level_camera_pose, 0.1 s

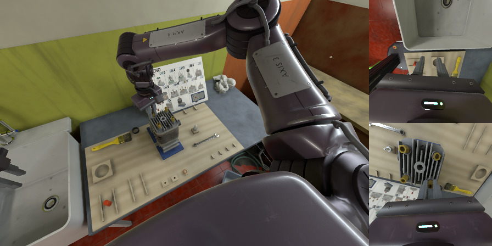R -139 456 404, 0 100 0, -68 0 -73, 12. L -515 446 126, 0 100 0, -36 0 93, 30. Base. Head -28 52. Camera 1498, 0 79 61, 100 0 0
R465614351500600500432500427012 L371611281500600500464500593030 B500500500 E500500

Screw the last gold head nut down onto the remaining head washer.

R465614351500600500406500467000
